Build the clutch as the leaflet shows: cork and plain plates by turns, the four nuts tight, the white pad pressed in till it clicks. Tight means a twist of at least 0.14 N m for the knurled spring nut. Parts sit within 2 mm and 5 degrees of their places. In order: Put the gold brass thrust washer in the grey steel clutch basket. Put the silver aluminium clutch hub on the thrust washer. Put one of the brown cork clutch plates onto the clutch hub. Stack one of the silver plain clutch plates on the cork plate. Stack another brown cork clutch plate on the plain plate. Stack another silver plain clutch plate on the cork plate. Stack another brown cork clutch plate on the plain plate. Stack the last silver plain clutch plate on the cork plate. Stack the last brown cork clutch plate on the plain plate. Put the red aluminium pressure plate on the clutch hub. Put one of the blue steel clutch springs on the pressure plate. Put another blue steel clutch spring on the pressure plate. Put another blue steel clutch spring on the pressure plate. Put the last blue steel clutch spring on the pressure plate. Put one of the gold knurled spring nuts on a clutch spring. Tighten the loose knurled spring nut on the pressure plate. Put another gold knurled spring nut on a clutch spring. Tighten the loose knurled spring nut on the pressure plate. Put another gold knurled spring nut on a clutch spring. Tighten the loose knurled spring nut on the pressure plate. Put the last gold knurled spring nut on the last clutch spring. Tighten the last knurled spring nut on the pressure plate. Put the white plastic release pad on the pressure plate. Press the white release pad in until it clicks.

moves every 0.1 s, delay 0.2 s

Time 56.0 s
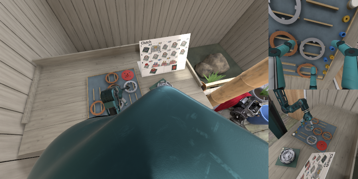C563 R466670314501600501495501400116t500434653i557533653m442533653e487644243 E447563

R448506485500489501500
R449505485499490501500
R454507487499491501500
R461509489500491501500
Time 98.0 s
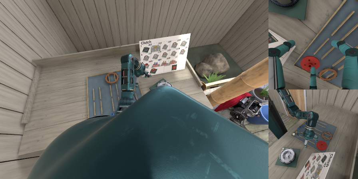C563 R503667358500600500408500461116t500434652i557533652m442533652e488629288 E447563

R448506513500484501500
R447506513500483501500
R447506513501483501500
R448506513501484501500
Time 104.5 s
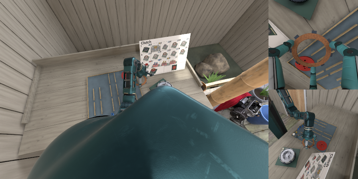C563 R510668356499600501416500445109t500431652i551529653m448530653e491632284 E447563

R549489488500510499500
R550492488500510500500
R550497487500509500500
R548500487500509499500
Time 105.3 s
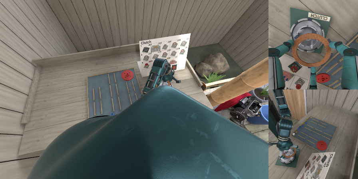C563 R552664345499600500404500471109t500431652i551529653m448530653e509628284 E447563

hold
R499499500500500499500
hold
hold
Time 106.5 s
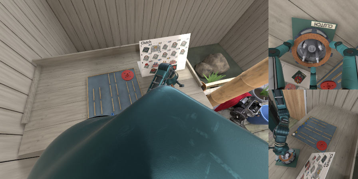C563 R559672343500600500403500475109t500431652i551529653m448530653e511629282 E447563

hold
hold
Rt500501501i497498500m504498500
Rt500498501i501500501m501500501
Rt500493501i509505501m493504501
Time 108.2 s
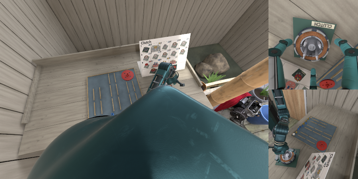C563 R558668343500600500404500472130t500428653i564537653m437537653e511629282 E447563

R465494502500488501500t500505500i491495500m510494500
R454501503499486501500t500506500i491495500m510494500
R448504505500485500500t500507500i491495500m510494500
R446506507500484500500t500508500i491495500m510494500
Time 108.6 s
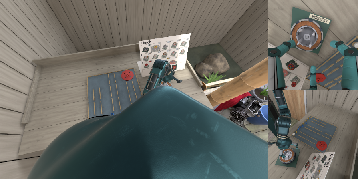C563 R547662344500600500409500458108t500435653i553531653m448530653e507630282 E447563

R447506509500484500500t500508500i490494500m510494500
R448506512500484501500t500508500i490494500m510494500
R448507515500484501500t500508500i490494500m511494500
R449507518500484501500t500509500i489494500m511494500
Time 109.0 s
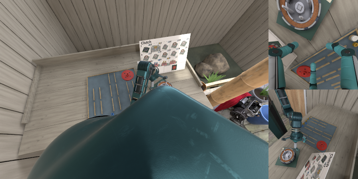C563 R524664348501600500422501438083t500445653i542524653m461523653e498634278 E447563

R451507522500484500500t500512500i489494500m510494500
R454507527500484500500t500512500i490494500m505497500
R457508531500485501500t500512500i494497500m504498500
R462509536500485501500t500512500
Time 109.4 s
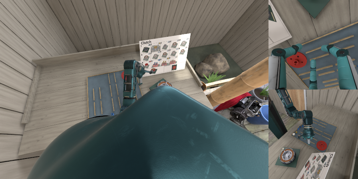C563 R502667356501600500439500421055t500457653i529517653m473516653e490634280 E447563

R468509540501484501500t500504499i493496498m507496498
R476509541501485501500t500502500i499500500m501500500
R483511537501487500500t500503500
R491514525501491500500
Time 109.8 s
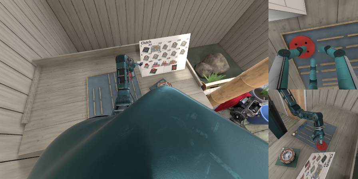C563 R486671372500600499460499409039t500469652i522513652m478513652e484627290 E447563

R497516514501494501500i501501500
R500510505
R501503501
R501500500501500500500
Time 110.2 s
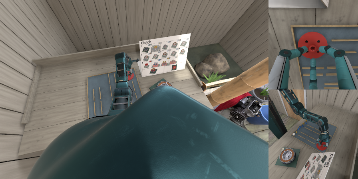C563 R482677382500600499471499404039t500472653i524514653m476514653e483619299 E447563

hold
R501501500
R501508500
R500515500
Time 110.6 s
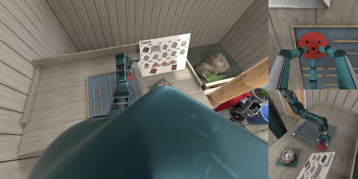C563 R483678382500600500472500404040t500472653i524514653m476514653e483619299 E447563

R500517500
R500515500
R500508500
R500502500
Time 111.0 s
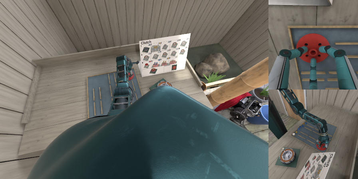C563 R483684382500600500472500404040t500472653i524514653m476514653e483619299 E447563

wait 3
Rt500503500i497499500m503498500
Rt500505500i496497500m505497500
Rt500505500
R500501500t500505500i495497500m505497500
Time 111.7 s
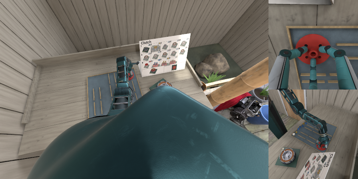C563 R483685382500600500471500404038t500473653i524514653m476514653e483619300 E447563

Rt500505500i495497500m505497500
Rt500505500m505497500
Rt500500499m500500499
Rt500507497i492495496m508495496
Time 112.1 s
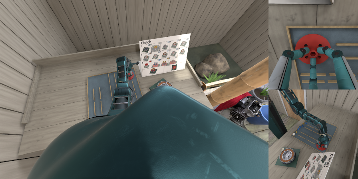C563 R483685382500600500471500404026t500479653i518511653m481511653e483619300 E447563

Rt500513494i485491491m516491491
Rt500518492i480488488m522487488
R500499500
R500490500t500516492m521488488
R500478500500502500500i481489489
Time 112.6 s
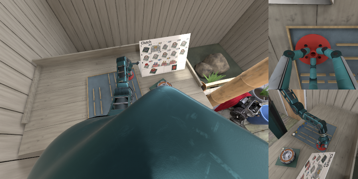C563 R483685382500600500471500404023t500480652i516509652m483510652e483619300 E447563

R500469497500505500500
R502468491500507500500
R507475480500510500500
R513485468500513499500
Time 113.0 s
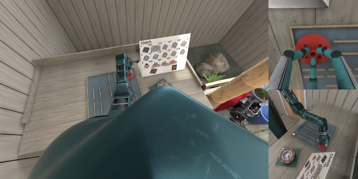C563 R483677381500600500468500405022t500480652i516509652m483510652e483620298 E447563

R522491461499516500500
R529492460499517500500
R536493463499518500500
R541494467499518500500
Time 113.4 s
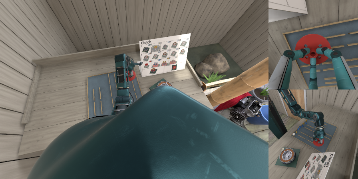C563 R488669369500600501451501413022t500481652i516509652m483510652e484628289 E447563

R544494472499518500500
R547494476499517499500
R549494481499517499500
R550493484500518500500
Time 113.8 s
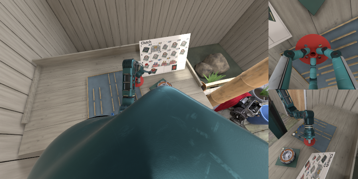C563 R505667355500600501430500429022t500481652i516509652m483510652e490633281 E447563

R550491487500518500500
R551490489500518499500
R551493492499518499500
R551497493499518500500
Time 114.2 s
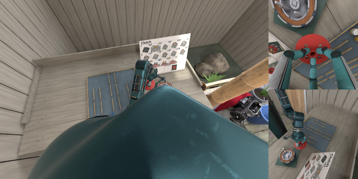C563 R527664347499600501413500450022t500481652i516509652m483510652e498633280 E447563

R550499495500517500500
R547499496500515499500
R536498498500512499500
R524498499500508499500
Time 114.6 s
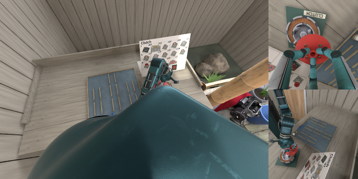C563 R549662344499600500403499475022t500481652i516509652m483510652e507629284 E447563

R512498499500504499500
hold
hold
hold
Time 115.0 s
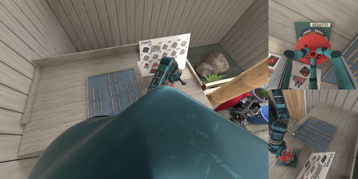C563 R560662343500600500401500487022t500481652i516509652m483510652e513625286 E447563

R499505500
R499510500500501500500
R499511500i481490489m520487487
R499509500m520487487
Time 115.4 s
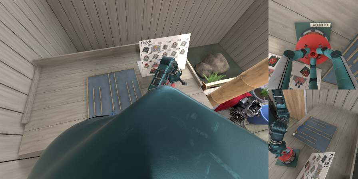C563 R560662344500600500401500488022t500481652i516509652m483510652e513625286 E447563

R500508500m520487487
R500506500m520487488
Rm520487488
Rm520487488
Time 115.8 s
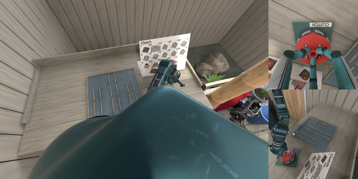C563 R560667344500600500401500488022t500480652i516509652m483510652e513626285 E447563

R500499500m520487488
Rm520487488
R500500500t500512495i486492493m515490492
Rt500504499i495497498m505496498
Rt500499500i501500500m499500500
hold
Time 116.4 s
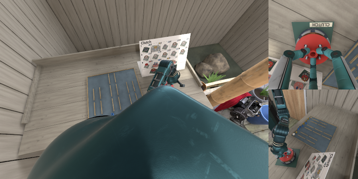C563 R560668344500600500401500488022t500480652i516509652m483510652e512626285 E447563

Rt500499499i501501499m499501499
Rt500498499i501501499
R500500499t500498500i503501500m498501500
hold
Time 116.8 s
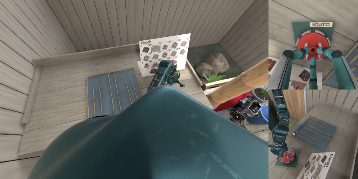C563 R560668344500600500401500488025t500479652i517510652m482511652e512626285 E447563

Rt500498501
hold
hold
R498490498t500501500m501499500
R494482497500499500500t500504499i495497498m505497498
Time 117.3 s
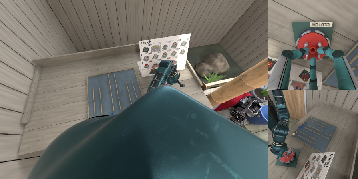C563 R560668344500600500401500488029t500477652i520511652m480512652e512626285 E447563

R485483493500496500500t500507498i492496497m508495497
R474491487500494500500t500506498m507496497
R462499481500492500500t500497501i503502502m497502502
R454504477500491501500
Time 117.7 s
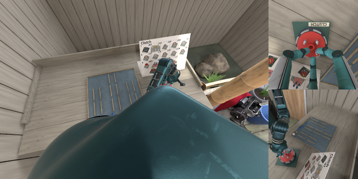C563 R557662342500600500401500486021t500481651i516509650m484509651e511627284 E447563

R451506475499490501500
R450506475499489500500
R450506476500489500500
R450506476500490501500
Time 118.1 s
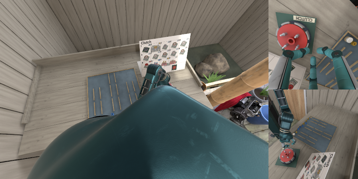C563 R539663333500600500404500473026t500479652i518511652m482510652e501636273 E447563

R451506475499489501500
R451506475499489501500
R450506476500489501500
R450506476500489501500
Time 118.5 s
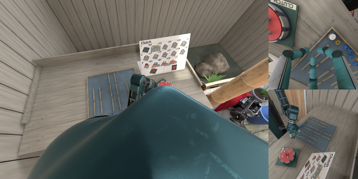C563 R517665322501600500410501457027t500478652i519511652m481511653e491642259 E447563

R450506476499490501500
R450506476499490501500
R449506476500489501500
R450506476500489501500
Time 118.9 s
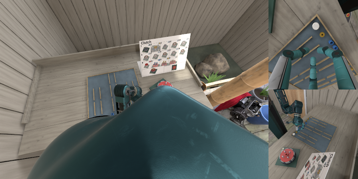C563 R496668311501600500417501444027t500478652i519511652m481511653e487644245 E447563

R450507476499489501500
R450507476499489501500
R454508478499490501500
R461510481499491501500
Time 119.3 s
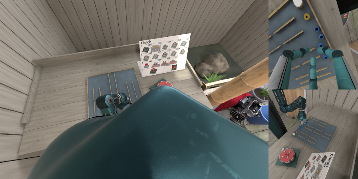C563 R474670301501600501428501431027t500478652i519511652m481511653e489644237 E447563

R474514488499494501500
R486516494500496501500
R494511498
hold
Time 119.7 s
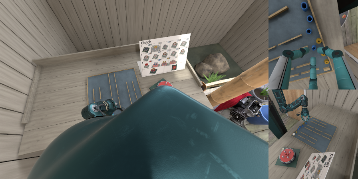C563 R458675293501600500437501422027t500478652i519511652m481511653e490644237 E447563

hold
hold
R500508501
R501516501
